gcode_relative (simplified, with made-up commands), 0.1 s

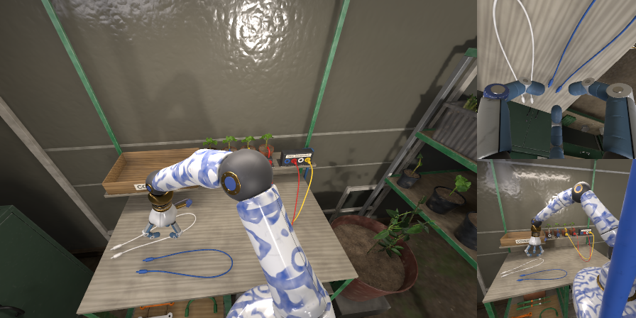R 421 372 157, -5 15 -99, -100 2 5, 40, tips 0 -28 132, 25 14 132, -24 14 132. Base. Camera 26 142 795, 78 -8 -62, -10 -99 0

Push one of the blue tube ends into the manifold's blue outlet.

G91 G1 X-6.1 Y19.8 Z-14.9 A-0.3 B0.5 C1.9 S40.1
